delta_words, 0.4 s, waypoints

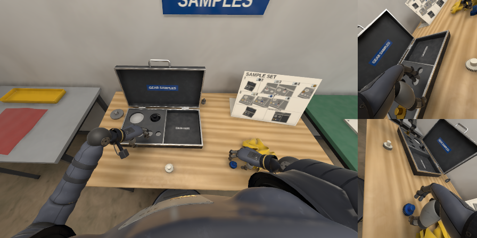R 295 620 171, -3 100 3, -71 -4 71, 48, tips 15 15 125, 24 78 125, 6 78 125, -10 40 66, -21 39 60. L -196 573 268, 2 100 3, -65 4 -76, 50, tips 15 -14 124, 24 -79 125, 6 -79 125, -10 -40 66, -22 -39 59. Base. Head -13 54. Camera 682, 0 81 58, 100 0 0

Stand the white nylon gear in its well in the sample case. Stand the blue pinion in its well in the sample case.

R right 0 open 1t500500500i500500499r500500500l500500499 L right 69 near 54 cw 25 close 1t500500500i500500500m499500500r500500500l500500500 B500500500
